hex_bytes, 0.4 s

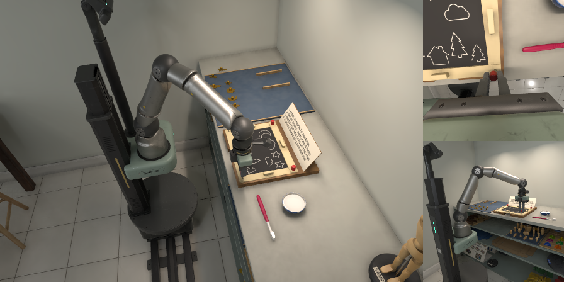R 44 942 766, 0 100 1, 16 1 -99, 16. Base. Camera 1010, -6 71 70, 100 8 0

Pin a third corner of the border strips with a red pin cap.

7FE81B7FC800800800FFF800800800
